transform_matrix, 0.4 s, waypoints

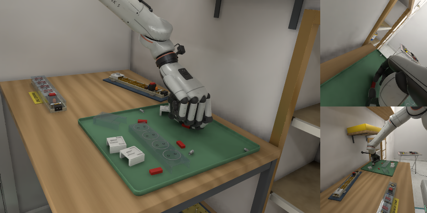R 677 -207 5, -1 0 -100, 28 -96 0, 9, tips 24 44 154, 25 88 156, 9 62 103, -14 57 92, -30 56 83. Camera 207 -762 365, 51 77 -38, 85 -53 8
matrix: 0.960 0.281 -0.007 0.677 0.281 -0.960 0.003 -0.207 -0.006 -0.005 -1.000 0.005; gripper: 0.009; thumb: 0.024 0.044 0.154; index: 0.025 0.088 0.156; middle: 0.009 0.062 0.103; ring: -0.014 0.057 0.092; little: -0.030 0.056 0.083

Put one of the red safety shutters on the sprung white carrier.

matrix: 0.960 0.281 -0.008 0.677 0.281 -0.960 0.003 -0.207 -0.006 -0.005 -1.000 0.008; gripper: 0.000; thumb: 0.025 0.049 0.152; index: 0.026 0.083 0.154; middle: 0.009 0.062 0.096; ring: -0.014 0.057 0.085; little: -0.030 0.057 0.077
